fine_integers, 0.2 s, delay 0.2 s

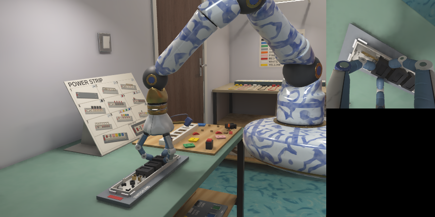R 425 290 29, 0 -4 -100, 1 100 -4, 37, tips 0 -21 131, 25 13 132, -27 14 132. Base. Camera 10 1021 348, 47 -86 -19, -88 -47 -4
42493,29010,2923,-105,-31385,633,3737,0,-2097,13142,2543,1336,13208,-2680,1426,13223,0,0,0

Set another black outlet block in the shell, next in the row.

42502,29050,2723,-102,-31391,617,3466,0,-2187,13135,2446,1335,13201,-2579,1422,13213,15,-15,0
